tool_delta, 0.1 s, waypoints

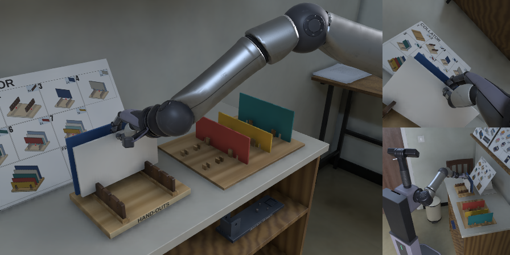R -162 373 700, -41 87 27, -52 -46 72, 0, tips 15 51 95, 20 60 106, 6 60 107, -8 34 55. Base. Camera 524, 0 44 90, 100 0 0

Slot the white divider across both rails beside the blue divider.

R498494510t502510493i499493499m500493498r500500500 B500500500
